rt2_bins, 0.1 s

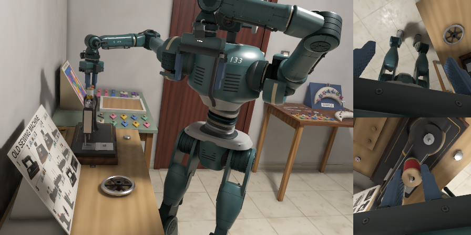R 114 -607 282, 1 -1 -100, -100 7 -1, 27. L 414 45 486, 0 0 -100, 0 -100 0, 110. Base. Camera 1168 348 641, -86 -40 -32, -46 88 13

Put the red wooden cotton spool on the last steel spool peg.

0 127 128 128 128 128 126 216 128 128 128 128 128 128 0 128 128 128
